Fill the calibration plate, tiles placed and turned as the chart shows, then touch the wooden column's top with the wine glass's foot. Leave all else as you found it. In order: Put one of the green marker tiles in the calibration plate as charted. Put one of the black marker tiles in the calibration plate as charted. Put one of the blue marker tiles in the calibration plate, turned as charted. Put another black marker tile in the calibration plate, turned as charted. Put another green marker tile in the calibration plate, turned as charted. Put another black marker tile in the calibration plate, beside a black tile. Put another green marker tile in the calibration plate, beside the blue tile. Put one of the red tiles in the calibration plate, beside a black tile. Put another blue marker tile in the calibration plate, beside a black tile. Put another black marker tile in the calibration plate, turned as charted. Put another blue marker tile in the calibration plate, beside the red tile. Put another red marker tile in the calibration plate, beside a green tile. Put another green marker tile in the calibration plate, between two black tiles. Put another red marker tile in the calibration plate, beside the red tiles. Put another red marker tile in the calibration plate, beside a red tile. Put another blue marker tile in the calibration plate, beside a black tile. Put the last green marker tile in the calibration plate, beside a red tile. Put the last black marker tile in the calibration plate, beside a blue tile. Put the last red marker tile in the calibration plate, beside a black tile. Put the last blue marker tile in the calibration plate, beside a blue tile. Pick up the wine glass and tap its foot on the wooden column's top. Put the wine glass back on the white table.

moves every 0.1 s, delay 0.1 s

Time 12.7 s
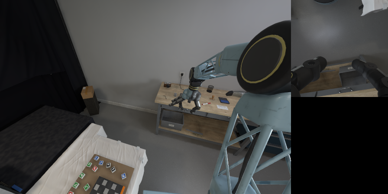C535 R582631397500600499415500553047t500464676i530623659m500534678r470623659e565513294 E505535

R499500500 B500500578
B500500581
B500500584
B500500586
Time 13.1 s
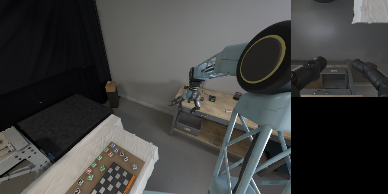C535 R581631397500600499415500553047t500464676i530623659m500534678r470623659e565513294 E505535

B500500587
B500500587
B500500587
B500500587
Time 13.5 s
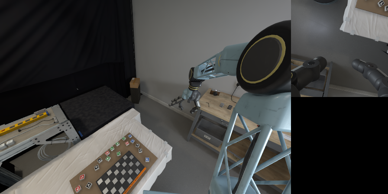C535 R581631397500600499415500553047t500464676i530623659m500534678r470623659e565513294 E505535

B500500586
B500500583
B500500581
B500500578
